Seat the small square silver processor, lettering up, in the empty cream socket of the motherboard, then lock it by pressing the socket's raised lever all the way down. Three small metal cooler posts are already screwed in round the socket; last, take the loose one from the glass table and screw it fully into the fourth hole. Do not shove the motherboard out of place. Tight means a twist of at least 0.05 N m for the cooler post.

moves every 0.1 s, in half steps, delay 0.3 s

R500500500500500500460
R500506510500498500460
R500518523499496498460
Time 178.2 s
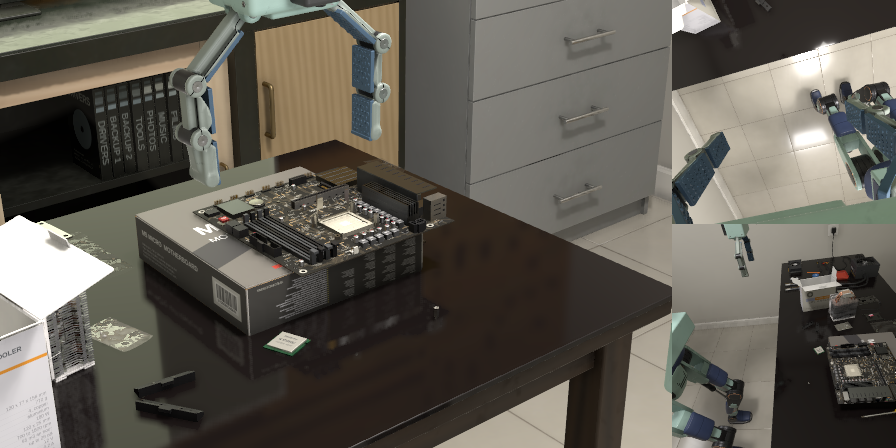C525 R490579450500600499579500561138e571476441

R498534544498494497460
R497548565495492496460
R498556577494490495460
R497560582494488495460
R496560581495488496467
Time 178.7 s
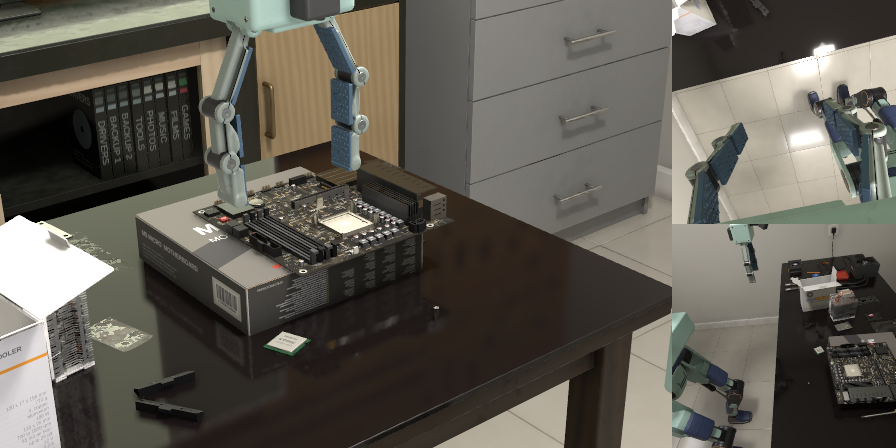C525 R490584457502600498577500564092e568477443

R499560581496488495500
R499558581496488495500
R496558581496490495500
R497560582496490495500
R499560581496488495500
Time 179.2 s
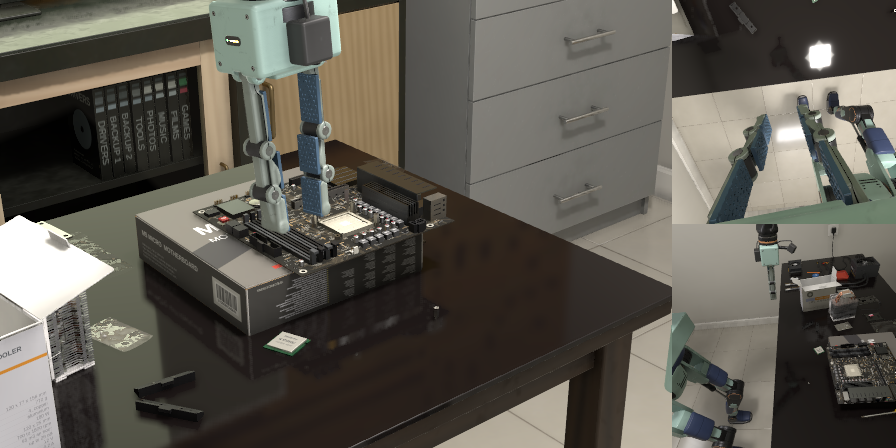C525 R489601479508599492569500572037e556485455

R498560580498488497500
R498562580499488496500
R495566576498488494500
R496570571496488495500
R494576565498490497500
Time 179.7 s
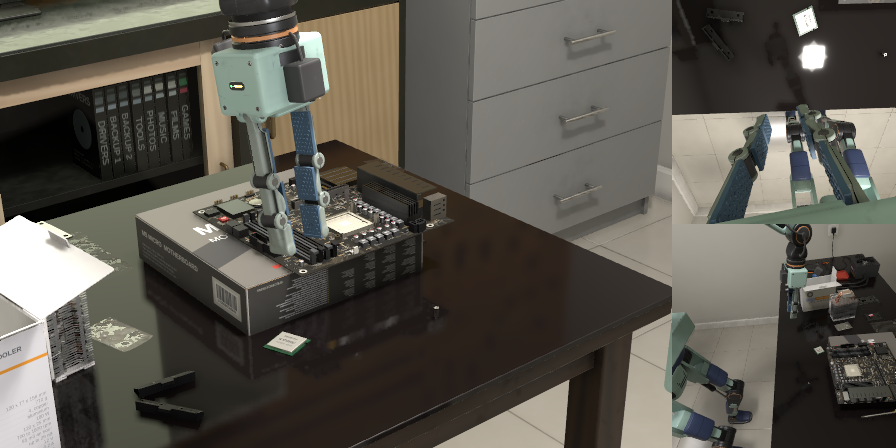C525 R488618501514598489561500579037e544499470

R492580556500494497500
R489586548500496497500
R489588541
R490576530
R492556519
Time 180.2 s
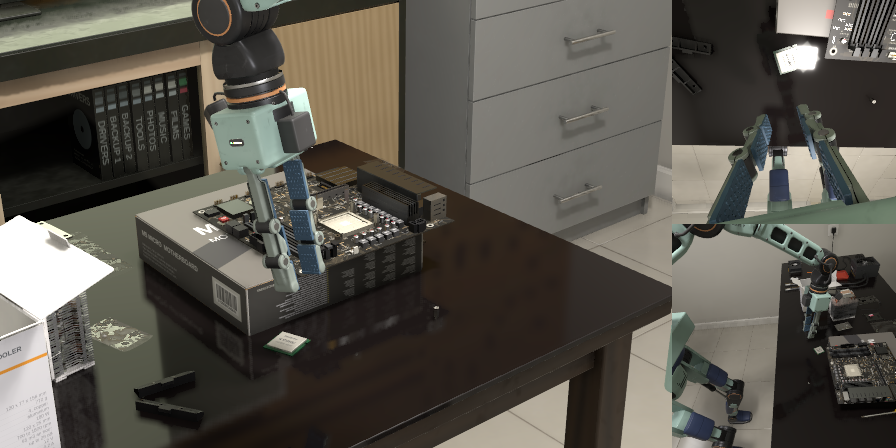C525 R487639519519597487554500584037e535522484

R494532509
hold
hold
R499498498501500502500
hold
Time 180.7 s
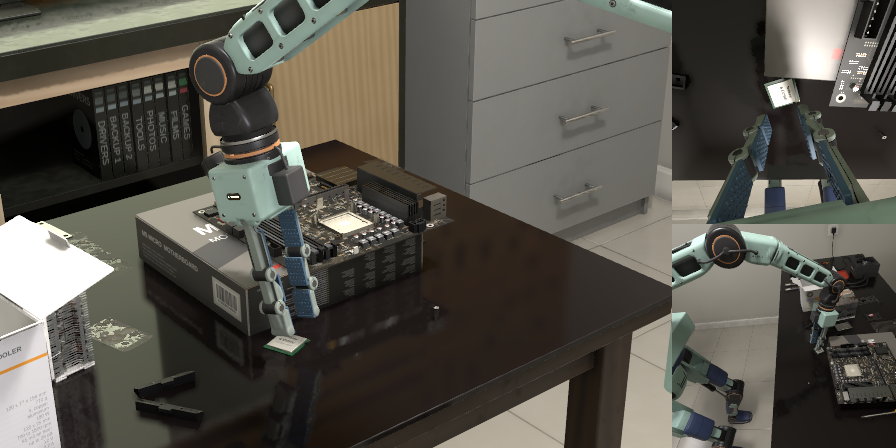C525 R485654525520597487554500584037e532540490

R498502501
R496508505
R494514509500498500500
R493524513500496500500
R491530514500496500500
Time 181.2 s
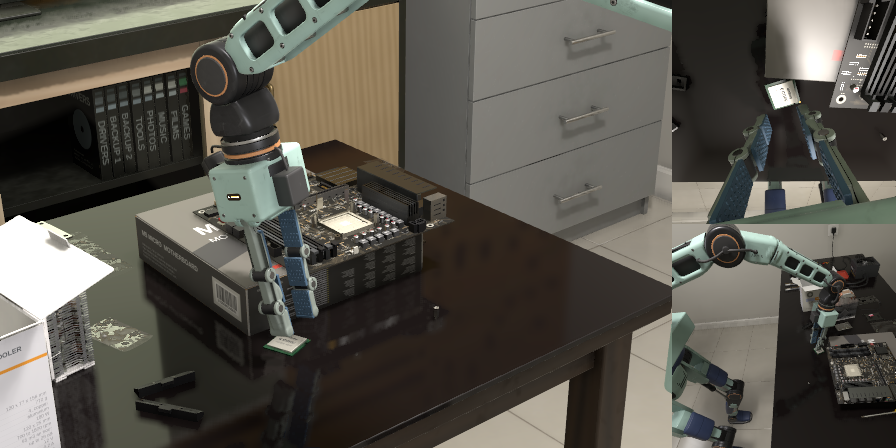C525 R485654526519597488554500584037e532539489

R492528509
R495520504
R498512501
R500506500
hold
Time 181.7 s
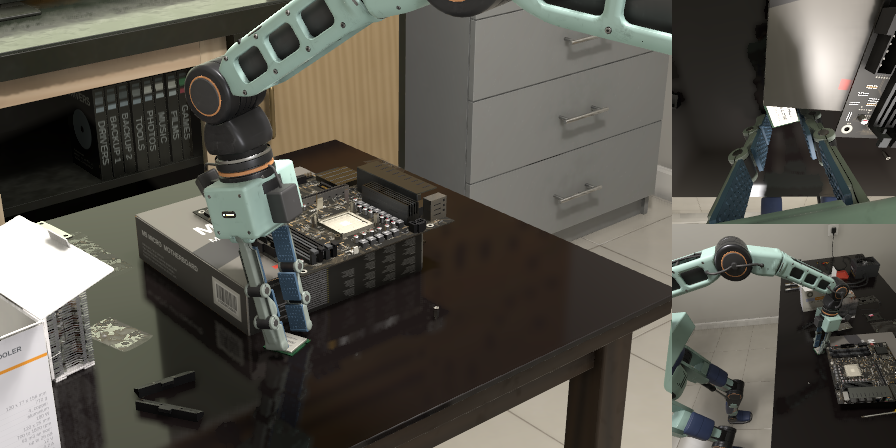C525 R483661528520597488552500586037e531548491

R500504500
R500504500500500500497
R500504500500500500508
hold
hold
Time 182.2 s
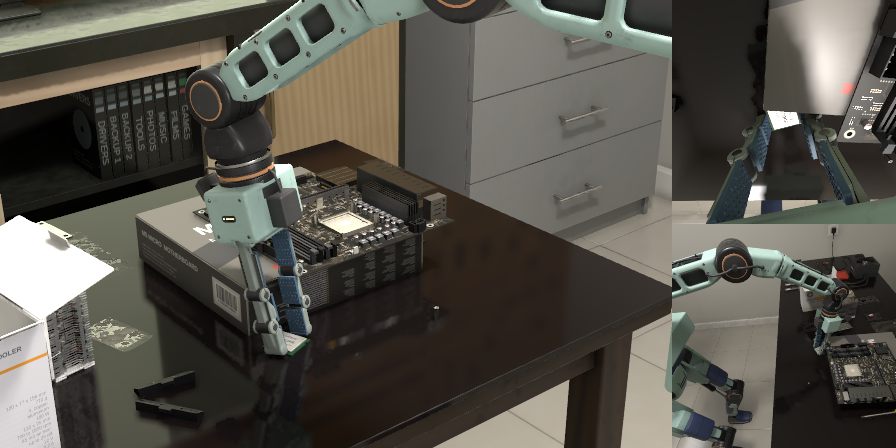C525 R483662529519597488552500586039e530550491

R500500500
R500496500
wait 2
R500500500
R500502500
hold
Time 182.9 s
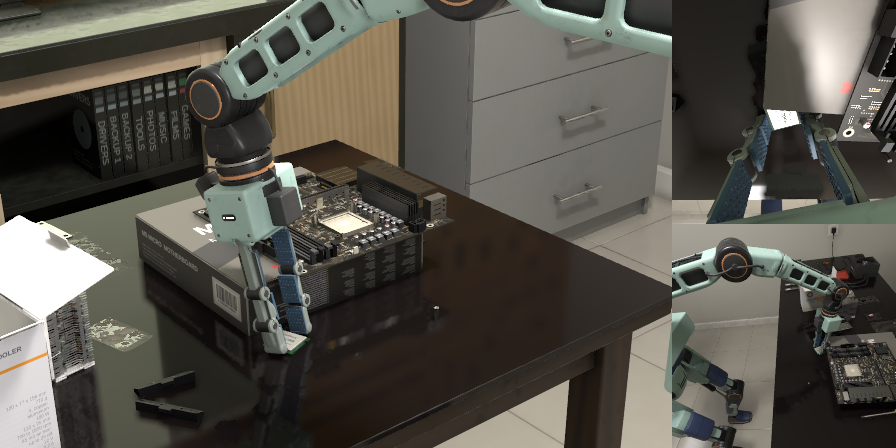C525 R483661529519597488552500586039e531549491

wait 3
R500500500500500500510
R500500500500500500504
hold
R500498500
R500496500
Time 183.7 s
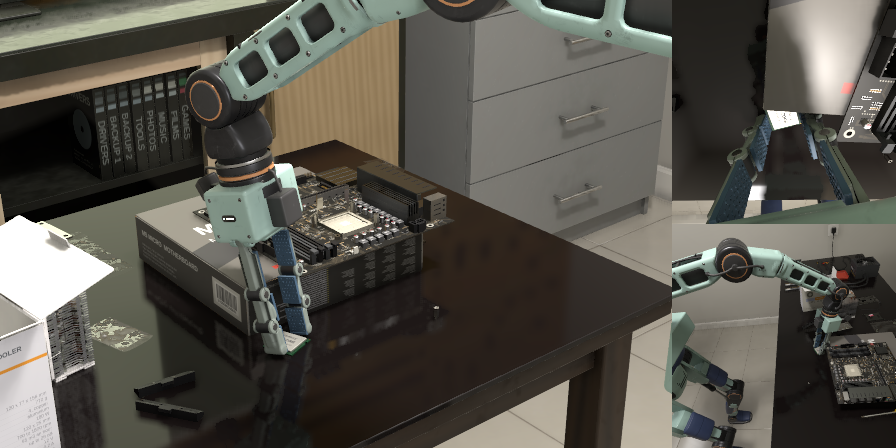C525 R483661529519597488552500586039e531550491

R500496500
hold
R500500500500500500493
hold
hold
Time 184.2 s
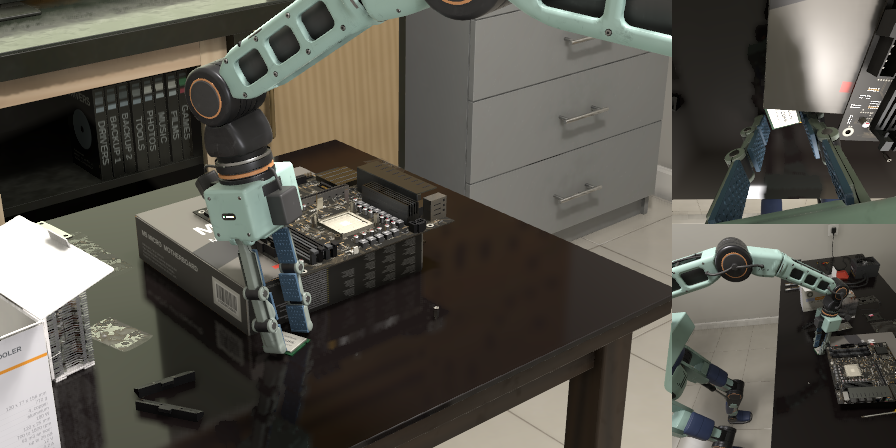C525 R483661529519597488552500586043e531549491

hold
hold
R500502500
R500504500
hold
hold
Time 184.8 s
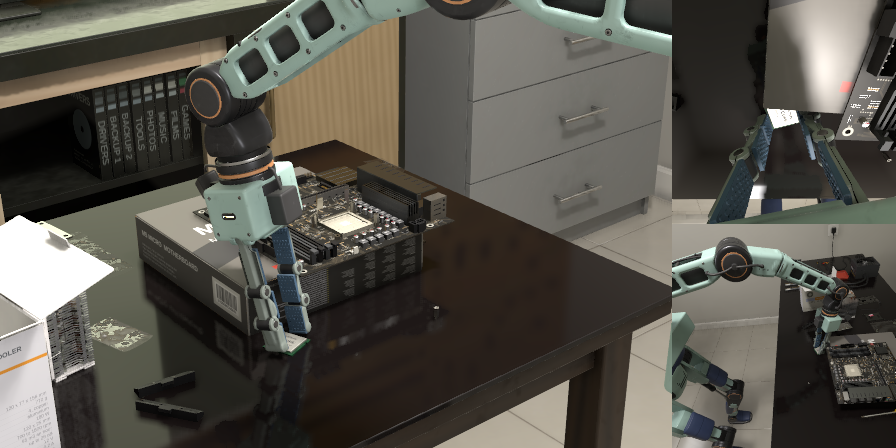C525 R483661529519597488552500586036e531549491

R500502500500500500494
hold
R500502500500500500494
hold
hold
hold
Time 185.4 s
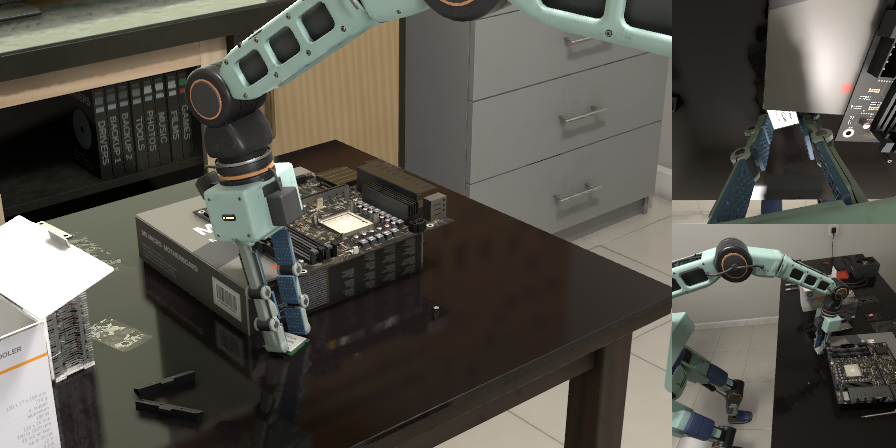C525 R482661529519597488552500586034e531549491

R502484499
R503462498
R500432497
R501412494499504498500
R502400493499524498500
R506404498500550500500
R516416521500570500500
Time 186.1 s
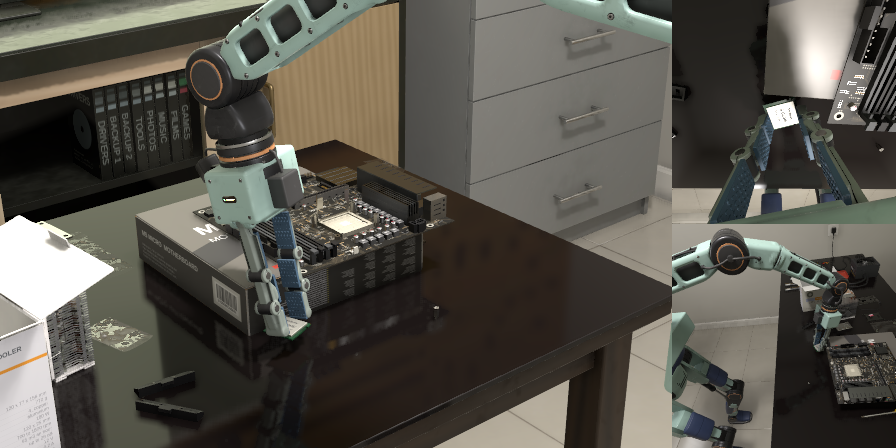C525 R483654528519598489552500586033e531542490

R525432546498582501500
R533462570498588501500
R539490584498586501500
R541502590500586500500
R539500591500586500500
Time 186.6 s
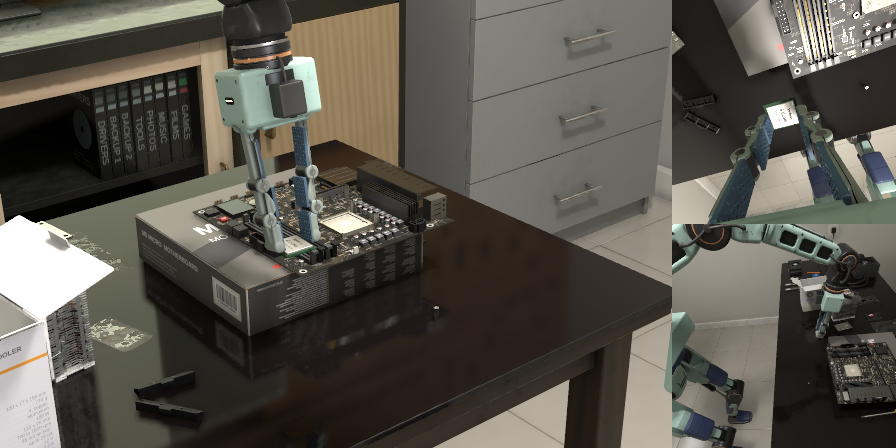C525 R487628534509598480590500543033e540527494

R542500591503586500500
R541502590503586500500
R538508589501586502500
R535516582501578502500
R520524553502554499500
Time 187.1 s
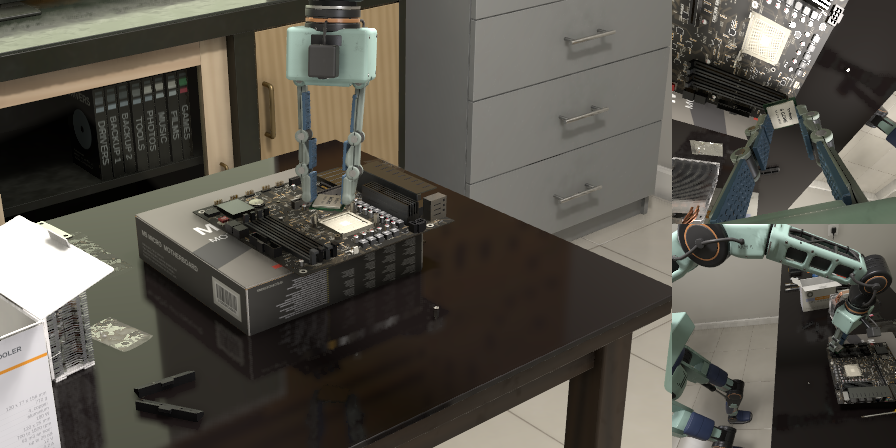C525 R496628556494597478595500470033e548531503

R505530524502526499500
R496522505503510500500
hold
hold
R500500500
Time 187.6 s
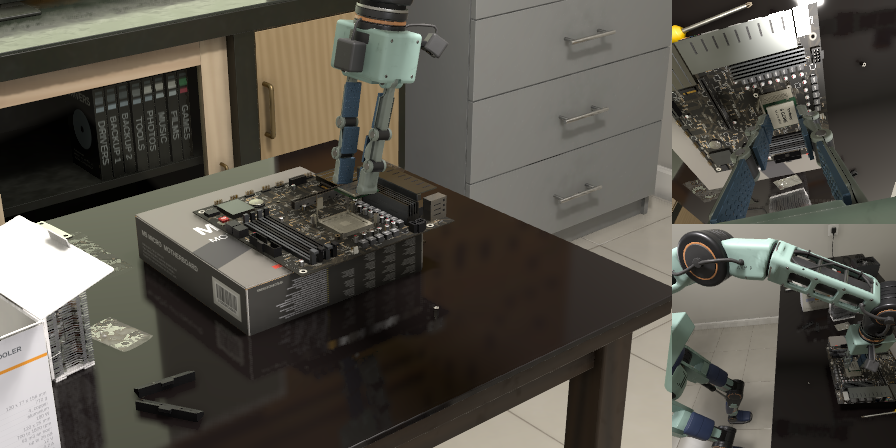C525 R503634574483597486562499421033e554537510

R500500500
R500500500
R497504500
R494514499501500502500
R490524497504500502500
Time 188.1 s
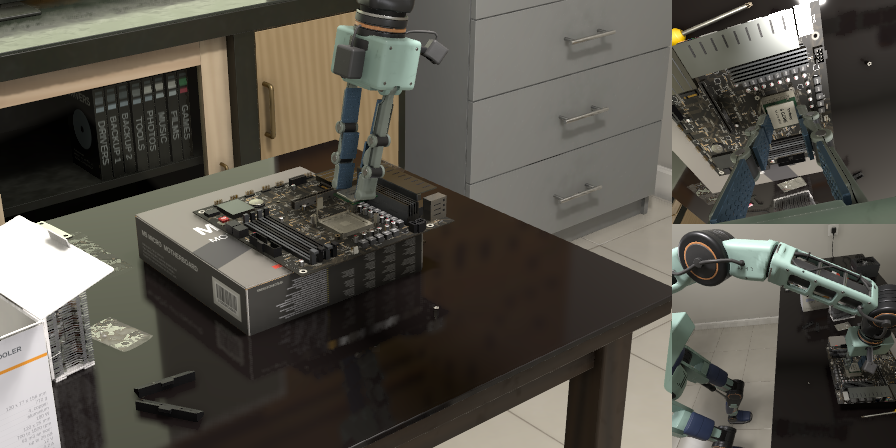C525 R503634574482597486562500421033e553536509

R486530495505500504500
R488526497
R494520499
R497510502
R498506501
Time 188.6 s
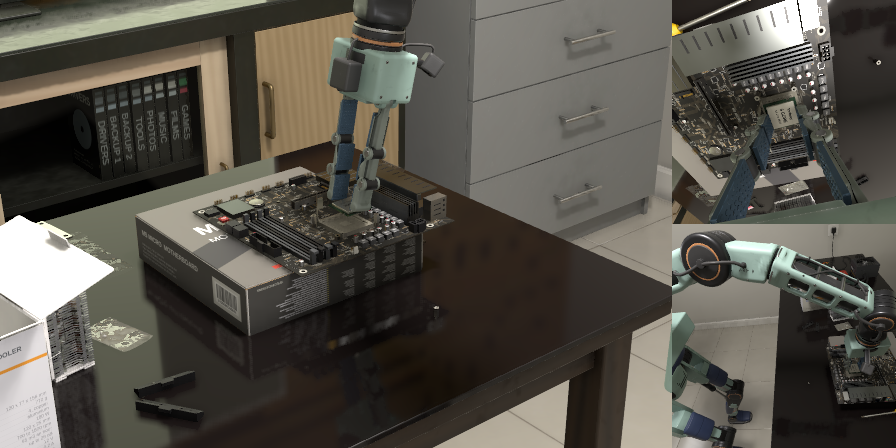C525 R501639573481597489562503421033e552537509

hold
hold
hold
R499502498
R498504497
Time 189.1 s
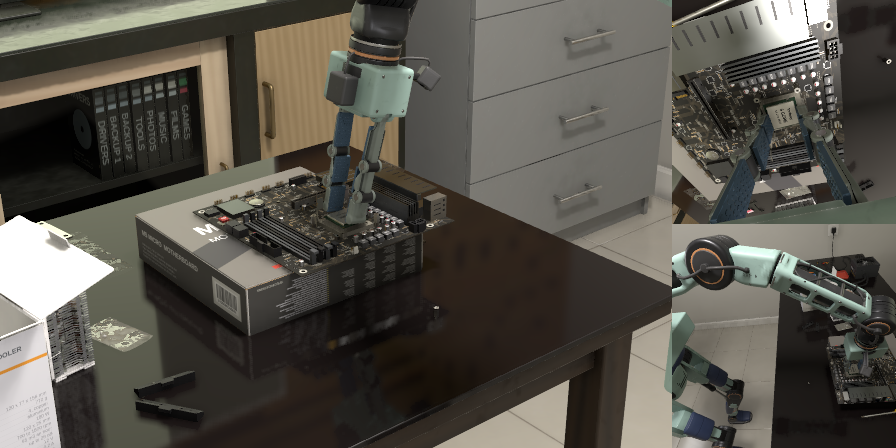C525 R500642573480597489561503421033e552539509

R499504498
R500504500
R500504500
R500504500
hold
hold
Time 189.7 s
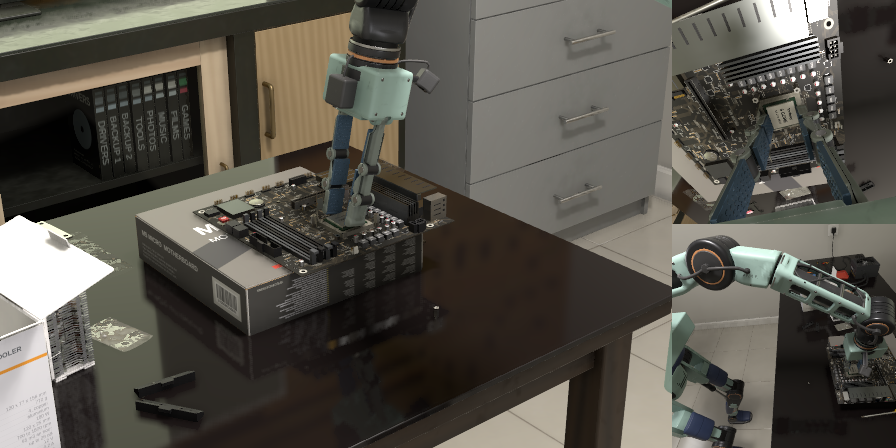C525 R500643573480597489561503421033e552540509

R500500500
R500500500500500500510
R500500500500500500507
hold
hold
hold
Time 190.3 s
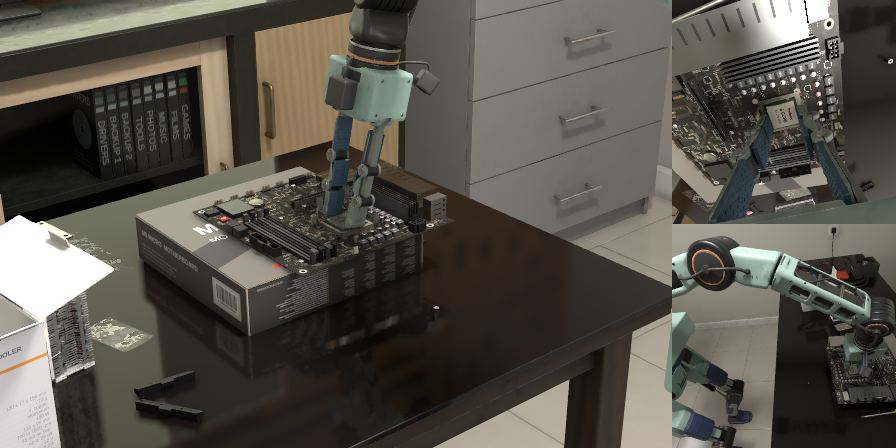C525 R500643573480597489561503421037e552540509

hold
R504484502
R507468502500498500500
R511452504502488496500
R514446505505472494500
R508450507512446489500
R500464510517424482500
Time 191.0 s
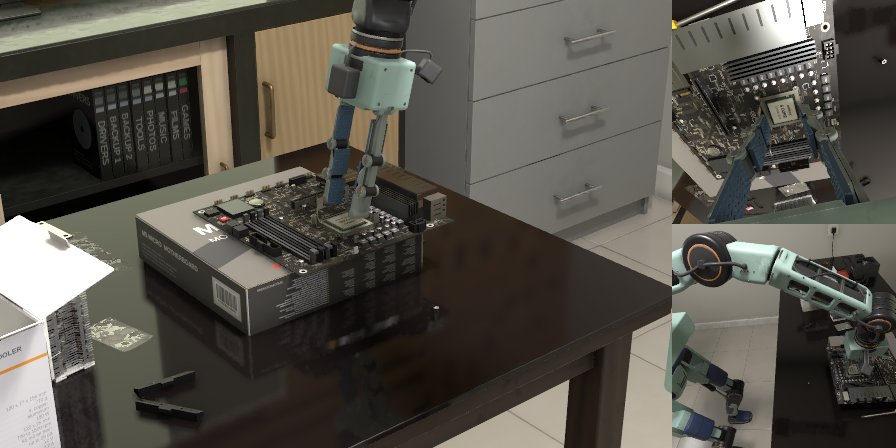C525 R501638573481598489563503422041e552538509

R485480514519414483500
R476492518523412487500
R473496521524410492500
R470498520522410496500
R473508518513412500500
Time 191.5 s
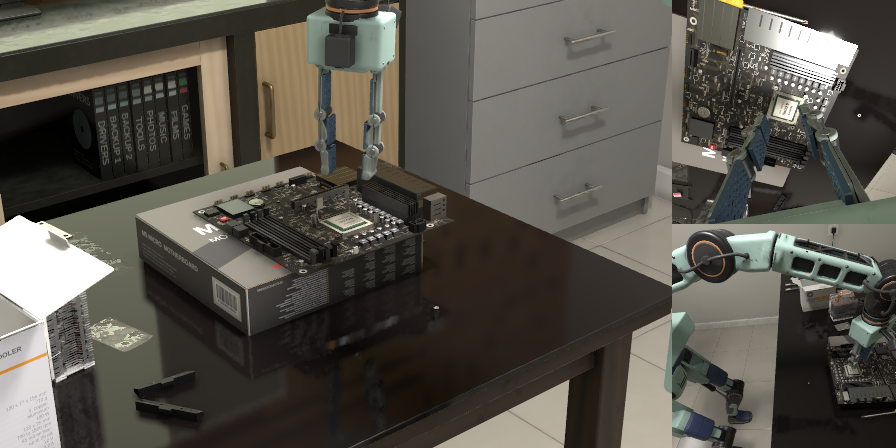C525 R501628576497600497597502474040e549538507

R477520515506416501500
R486542511500440500500
R494560505500466500500
R497564500500484500500
R498552501
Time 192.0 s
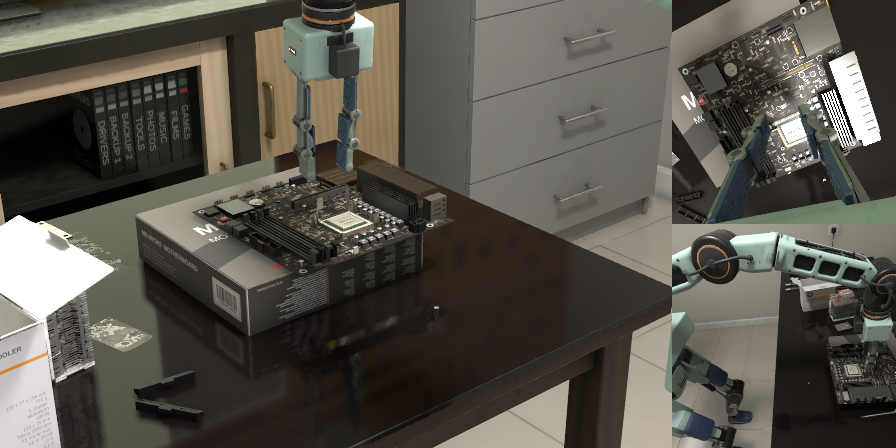C525 R493633581495600508583500555041e547542507

R498540501
R500530500
R500522500
R503522500501500502500
R501524502505500504500
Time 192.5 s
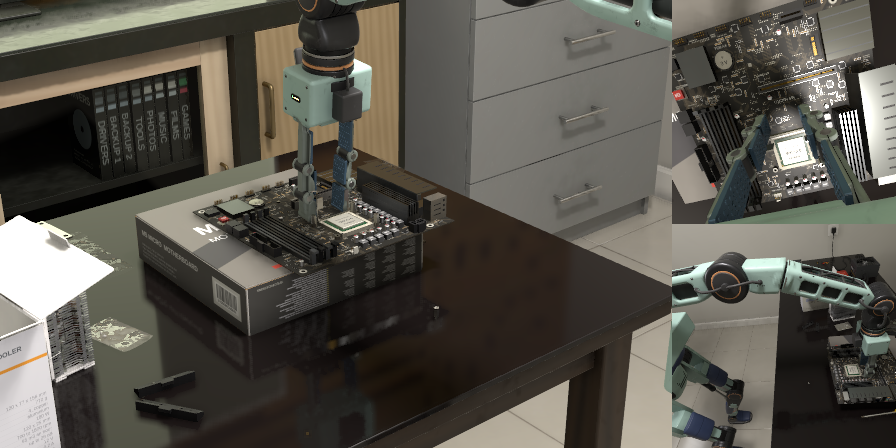C525 R493645581494600508579500561040e547551508

R503522498510500507497
R503522498513500510508
R503524498512500509490
R505524496512500509505
R505524494513500507500
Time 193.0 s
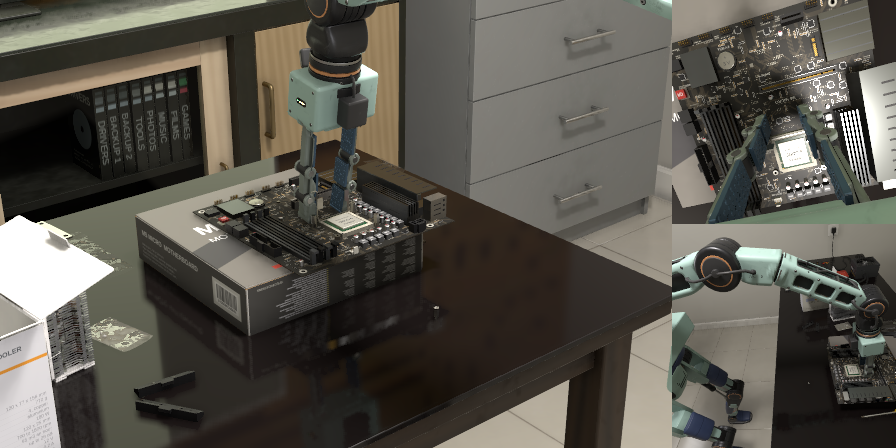C525 R493645581488598515579500561039e548539506

R507524492513498507490
R504522489513498507495
R506522491
hold
hold
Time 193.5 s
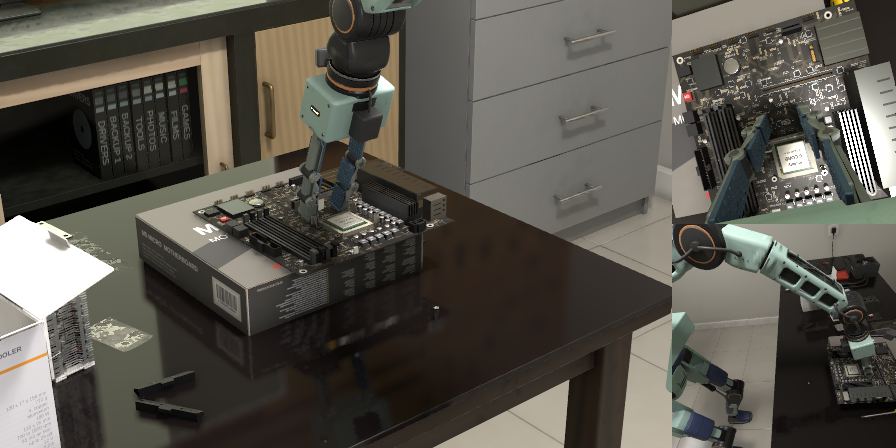C525 R493645581479594526579501561041e550530504

hold
hold
R504494495492500493500
R504468495487500490500
R507444492478500484500
R517444482471500479500
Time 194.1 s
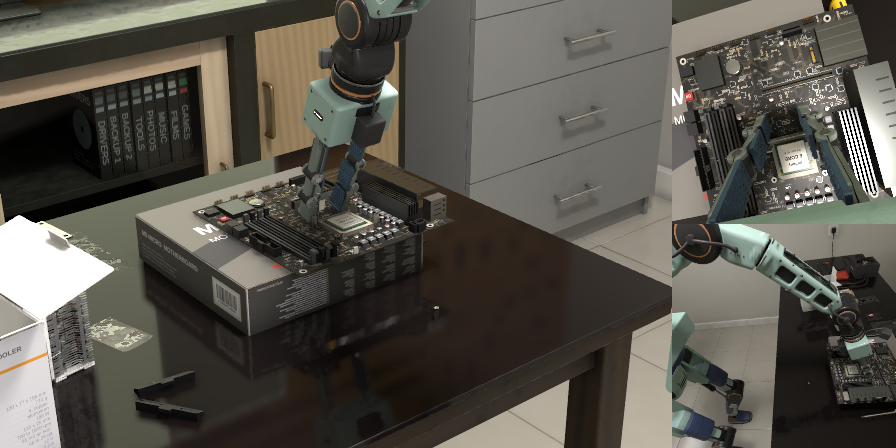C525 R494645581478593529579500561039e550527503

R522474476474500479500
R522506473481500485500
R517524477486500488500
R514530482487500490500
R509534488490500493500
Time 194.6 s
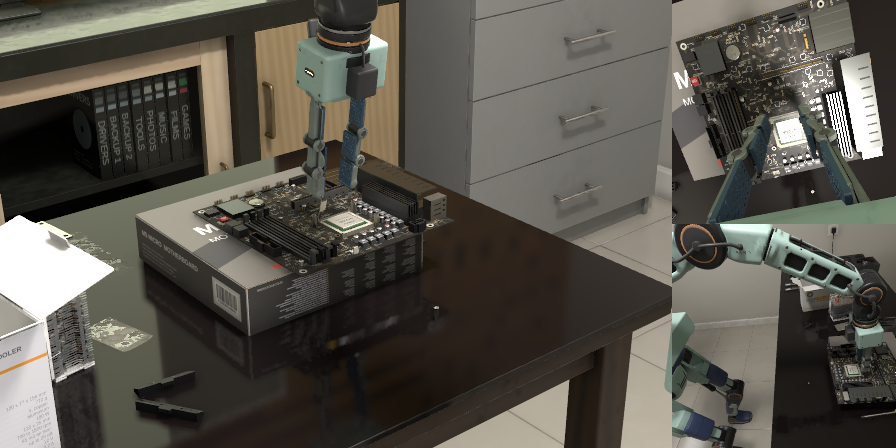C525 R497635577492599510579500561039e549531504

R505534494
R502522496
hold
hold
R500486500
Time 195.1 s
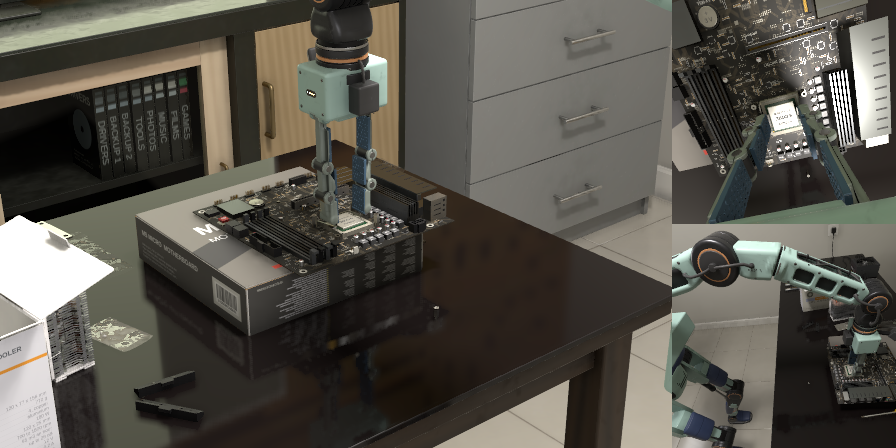C525 R500643573500600500579500562039e548540507

R502468496500496500491
R515450481502478499500
R532448460502456499500e518404474
R545464440499438498500e526398468
R555490428499430498500
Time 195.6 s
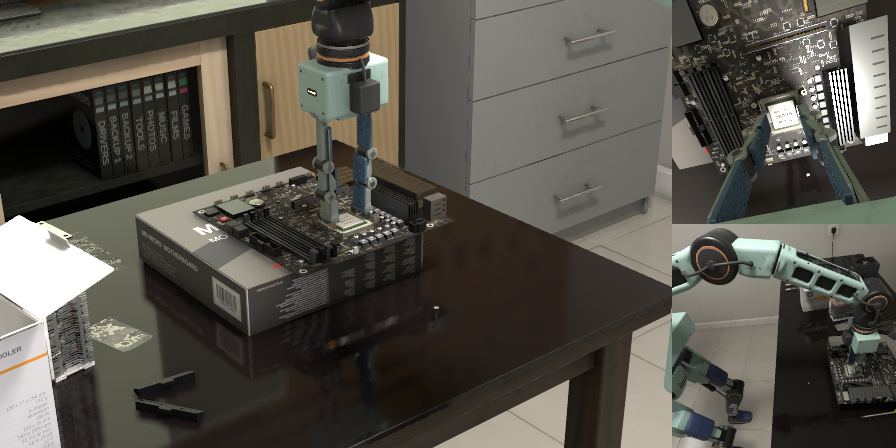C525 R500640572500600500578500562039e548537506

R560504424499428498500
R562512423499428498500
R557530426498428497500
R551550436498428497500
R536568455496430498500
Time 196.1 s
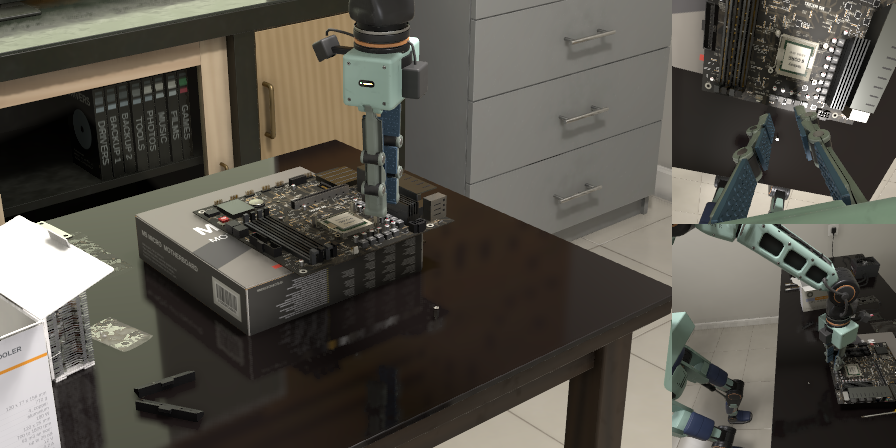C525 R513633557500600501533499594030e557512498

R524578472497436500500
R513568487499458498500
R505546496499480498500
R500520500500494500500
hold
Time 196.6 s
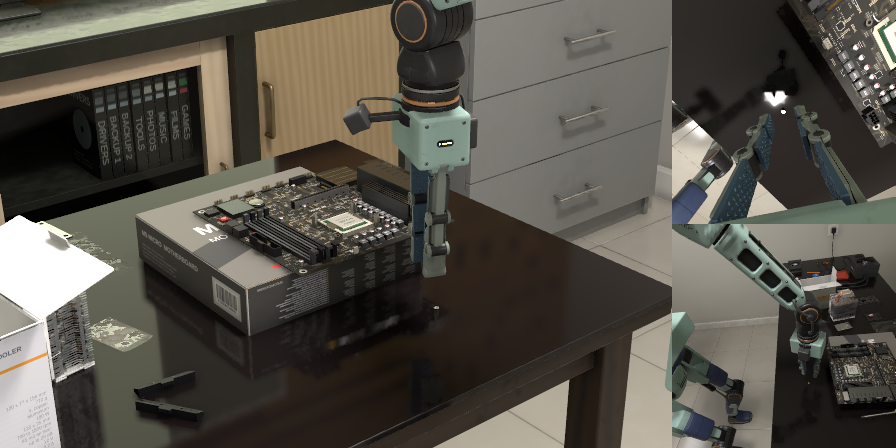C525 R524647542500600500468500595030e564509501

hold
R500500500
R500502500500500500488
R502506503500490500500
R505512504500480500500
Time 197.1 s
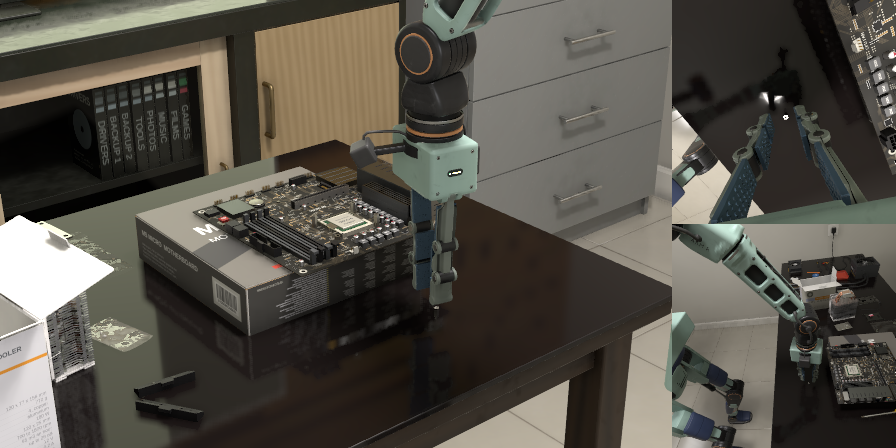C525 R525653541500600500459500591030e563513503

R505522504500472500500
R505526504500468500500
R504524502500478500500
R501516502
R500510500
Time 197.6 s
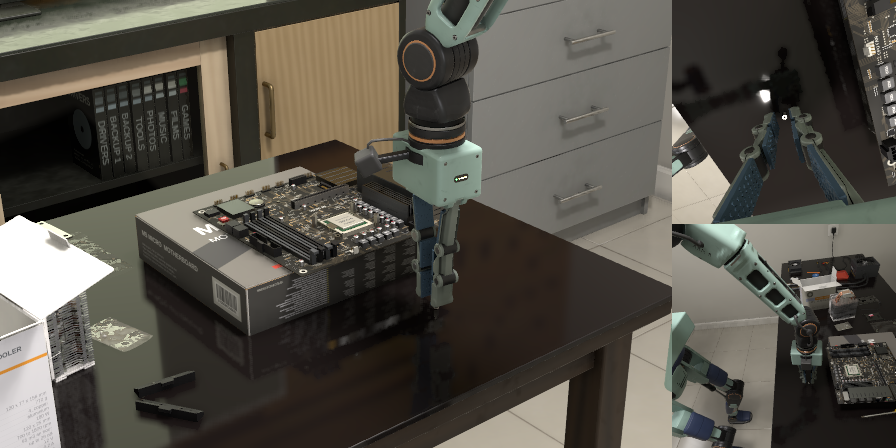C525 R526656542500600500448500585018e564515505

R500506500500500500500
hold
hold
hold
R500500500500500500482
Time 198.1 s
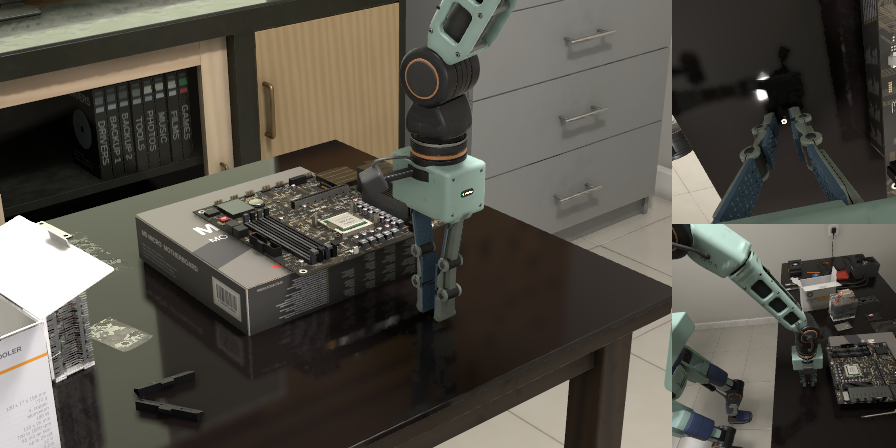C525 R527660542500600500439500580018e564518507

hold
hold
hold
hold
hold
hold
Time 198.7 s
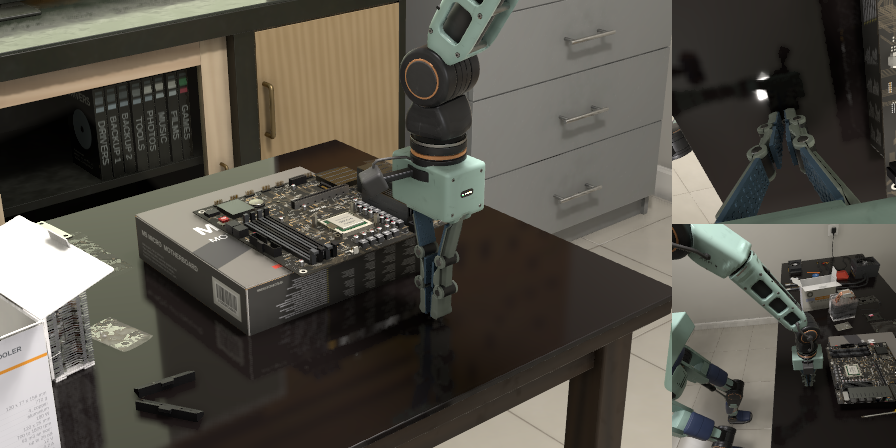C525 R526660542500600500439500580006e564518507

hold
R500484500500496500500
R500464500500488500500
R500436500500472500500
R495416504500454500500
R486410511499446498500
R471412522499444498500
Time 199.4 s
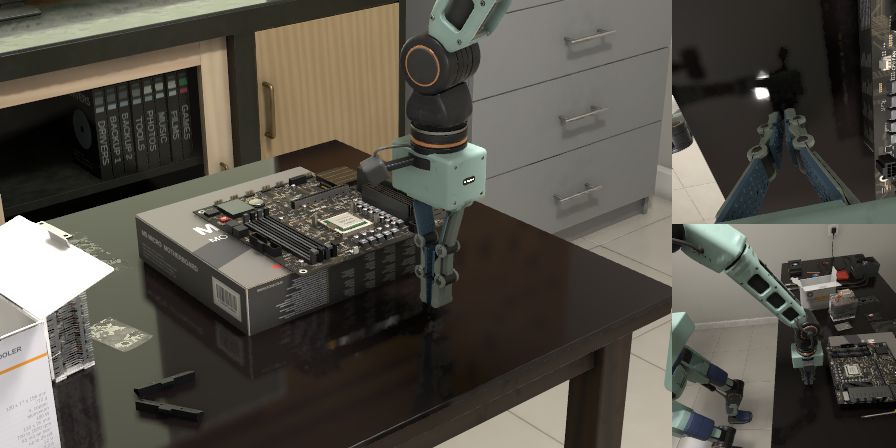C525 R526652542500600500431500572005e567513506

R452430536499444498500
R435452547499444498500
R426478554500444500500
R422494557500444500500
R423508554500448500500
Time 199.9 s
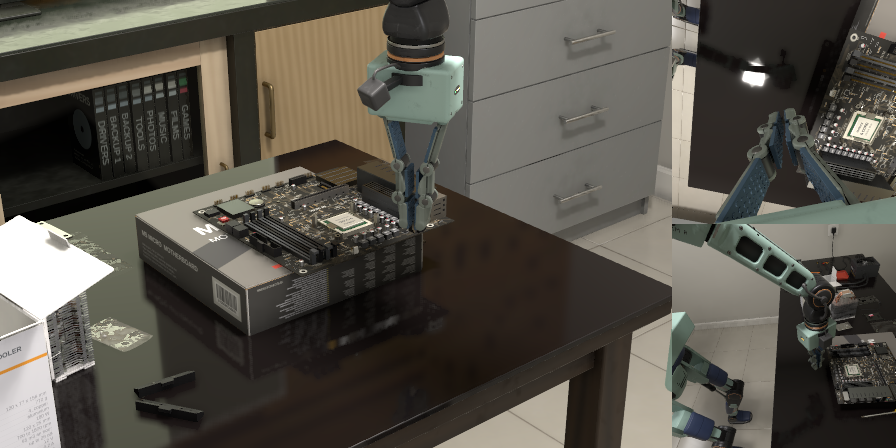C525 R518632548500600500405500532005e573507504

R429518552501452502500
R454528532503470500500
R480532513
R494520505
R498508501
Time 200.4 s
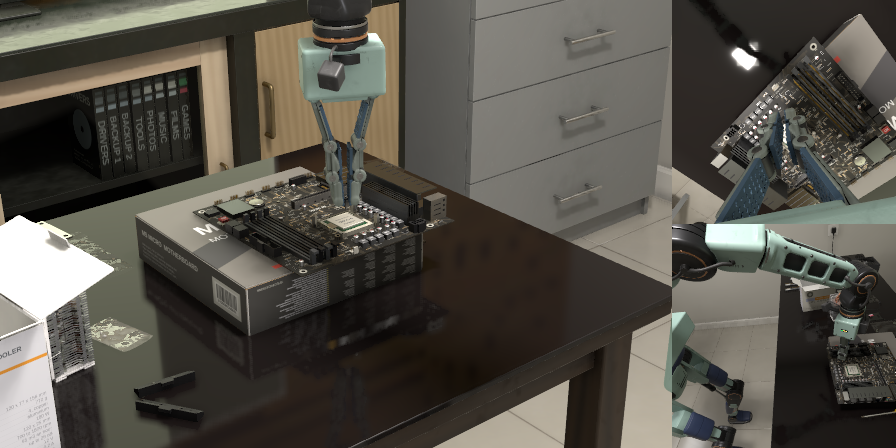C525 R499633563501600499401501485005e563528512

hold
hold
R500504500
R500510500
R499516498
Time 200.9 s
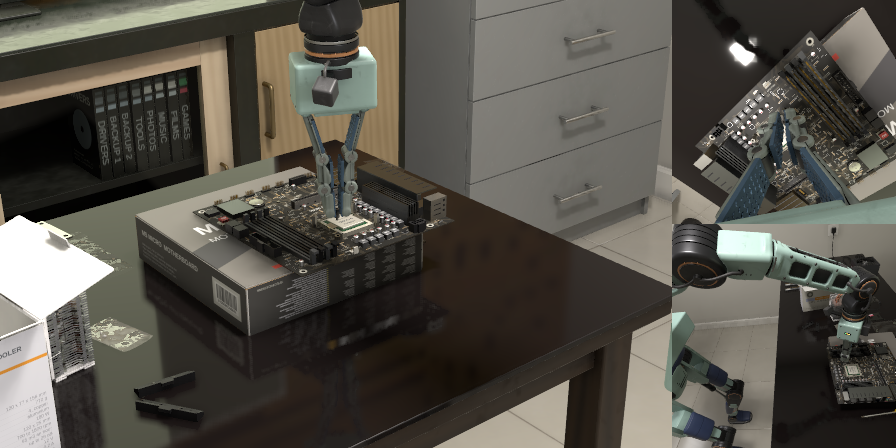C525 R497637563501600500401501483005e560533512

R499518498
R500514500
R501508502
hold
hold
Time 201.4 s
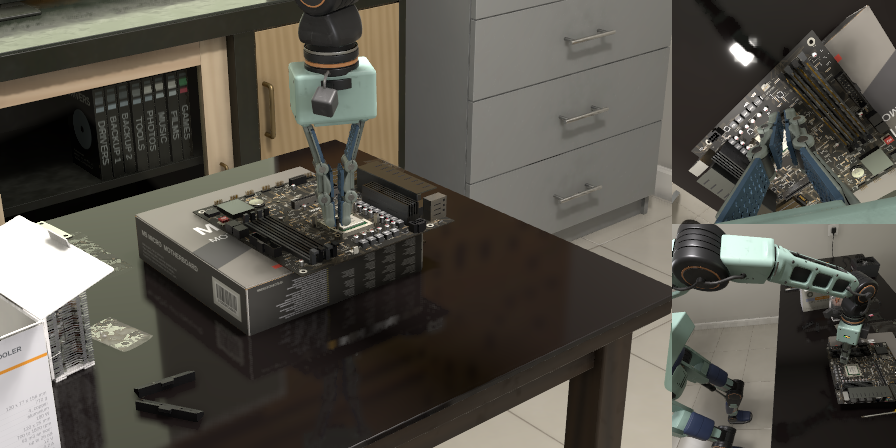C525 R497640563501600500401501483005e560534512

hold
R499502498
R499504498
R500506500
R500506500
R500506500
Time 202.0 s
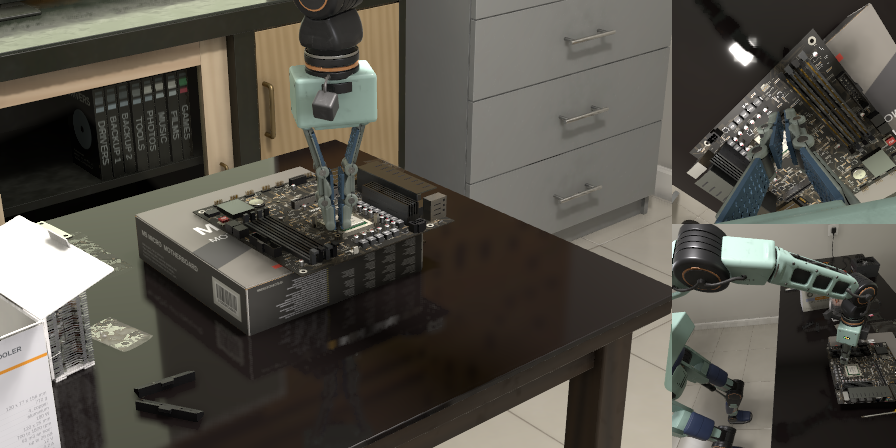C525 R497641563501600500401501483005e559535513

R500506500
hold
hold
R500500500501530502500
R500502500501560502500
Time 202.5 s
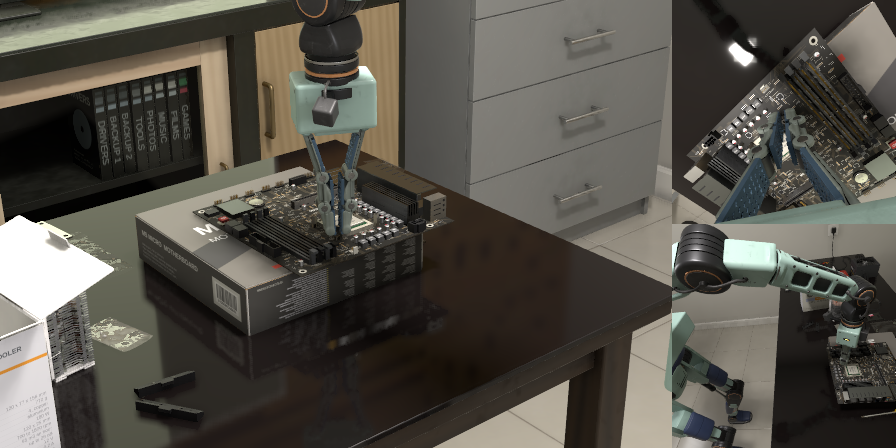C525 R497643563501600500401501483005e559536513

R500502500500582500500
R498502501500596500500
R498502501501602502500
R500502500501604502500
R500502500500604500500
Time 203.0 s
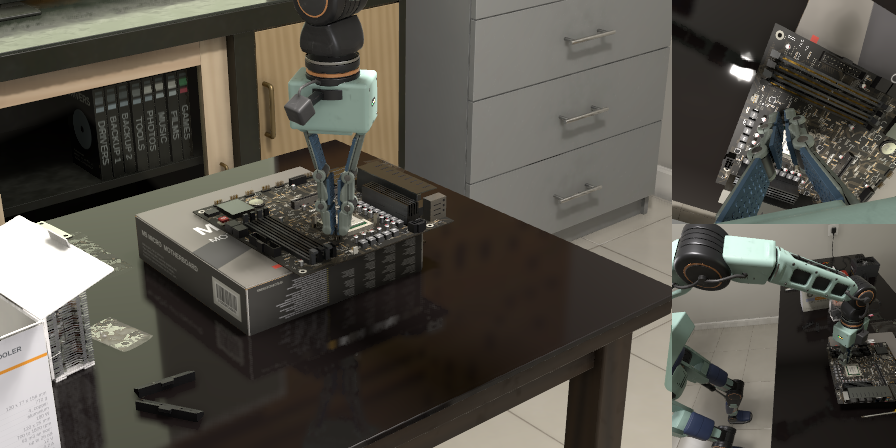C525 R497643563500600500405500531005e558535512

R498502501500604500500
R500500500501604502500
R500500500501602502500
R500500500500604500500
R500500500500602500500
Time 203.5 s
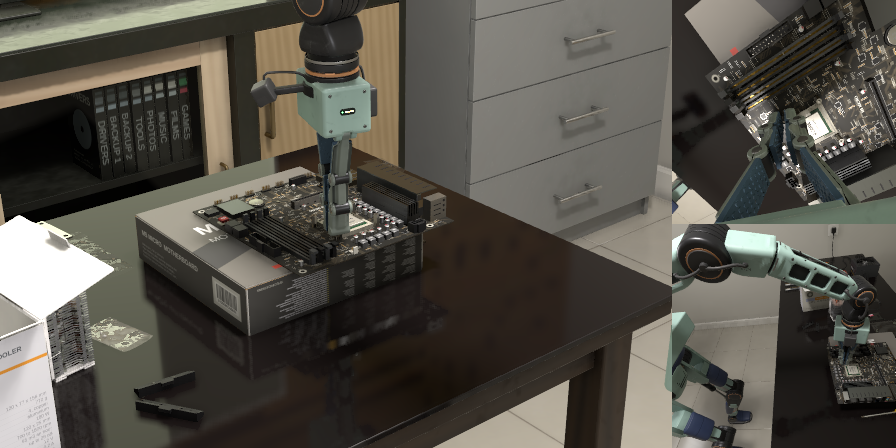C525 R497643563500600500473500596005e553534508

R500500500502602499500
R500500500501602502500
R500500500501602502500
R500500500500604500500
R500500500500604500500
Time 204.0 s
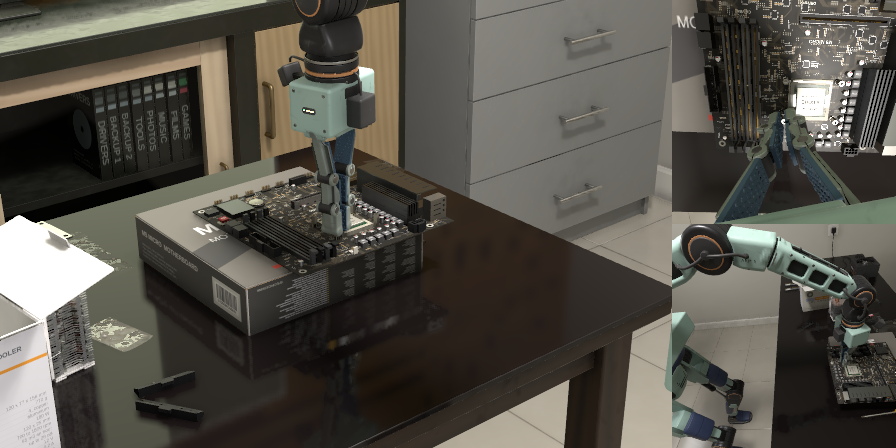C525 R497643563501600500565500576005e549533505

R500500500501602502500
R500500500503604500500
R500500500502602499500
R500500500501604502500
R502500499501602502500
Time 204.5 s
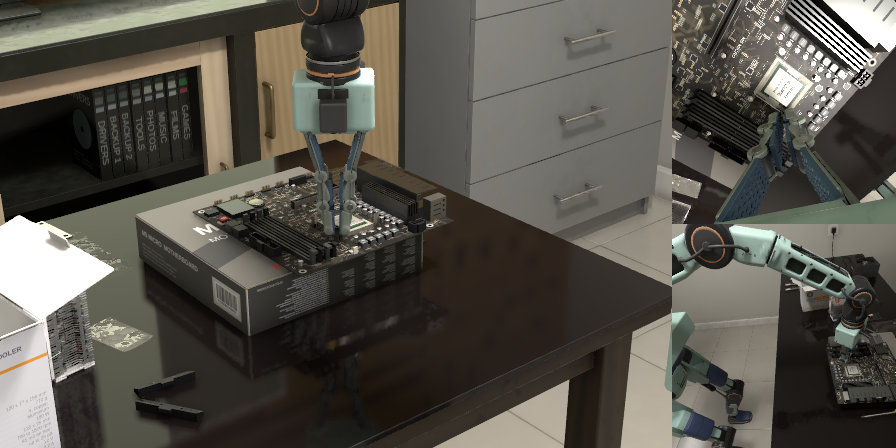C525 R497643564500600500598500479005e543533500

R502500499501604502500
R500500500500604500500
R499498498500602500500
R499498498503600500500
R499498498503588500500
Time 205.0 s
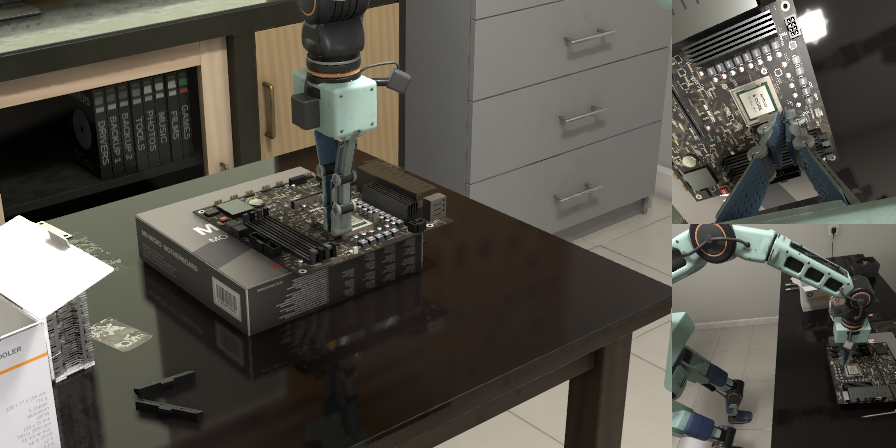C525 R497643564500600500545500411005e540534497

R500498500500572500500
R502498499500542500500
hold
hold
hold
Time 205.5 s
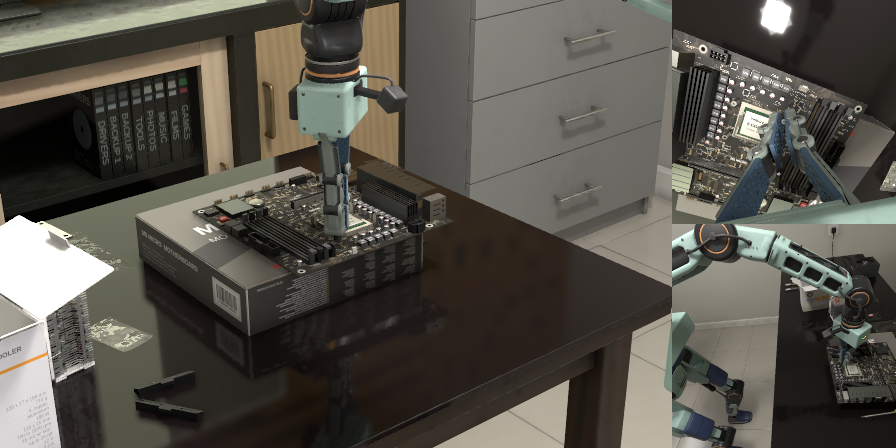C525 R497643563500600500468500405005e537536494

R500498500500502500510
R500498500500502500506
hold
hold
R500500500500480500500
